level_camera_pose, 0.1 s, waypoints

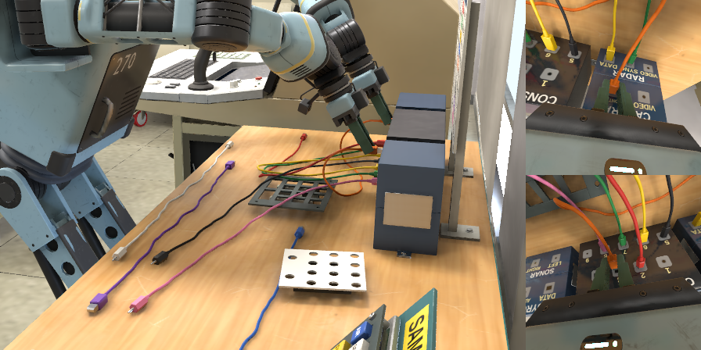R 219 418 1393, 50 85 -13, 25 -1 97, 15. L 292 408 1588, 49 86 -13, 25 0 97, 15. Base. Camera 528, 0 33 94, 100 0 0
R555605598550585487525499597015 L573602647549586487525500597015 B500500500

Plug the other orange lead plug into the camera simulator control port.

R555604598551585487526499597000 L573602647549586488524499597000 B499500500
